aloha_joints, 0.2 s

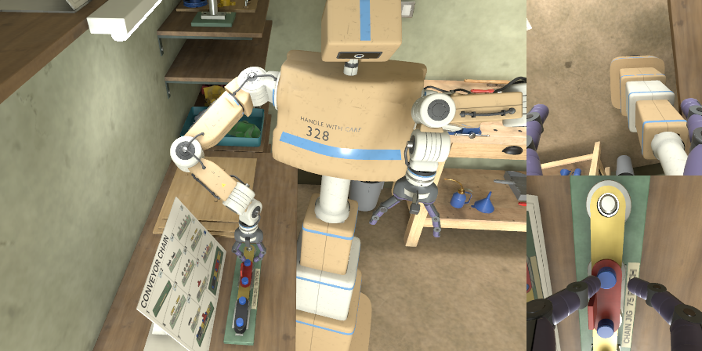R joints 61 34 -104 105 -66 -31 55, 265 -233 74, 0 0 -100, -21 98 0, 26, tips 0 -22 146, 0 21 146. L joints 127 26 -103 108 -83 32 -100, 357 201 444, 0 0 -100, 0 -100 0, 126, tips 0 75 146, 0 -74 147. Torso joints 713. Base. Camera 1121 74 1160, -75 -22 -63, -28 96 0
[2.211, 0.449, -1.806, 1.877, -1.452, 0.559, -1.749, 1.00, 0.000, 0.075, 0.146, 0.000, -0.074, 0.147, 1.065, 0.592, -1.816, 1.834, -1.144, -0.541, 0.962, 0.21, 0.000, -0.022, 0.146, 0.000, 0.021, 0.146, 0.713, 0.000, 0.000, 0.000]

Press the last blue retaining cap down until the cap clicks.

[2.210, 0.448, -1.806, 1.876, -1.452, 0.560, -1.749, 1.00, 0.000, 0.075, 0.146, 0.000, -0.074, 0.147, 1.058, 0.544, -1.812, 1.826, -1.169, -0.551, 1.009, 0.20, 0.000, -0.022, 0.146, 0.000, 0.020, 0.146, 0.713, 0.000, 0.000, 0.000]
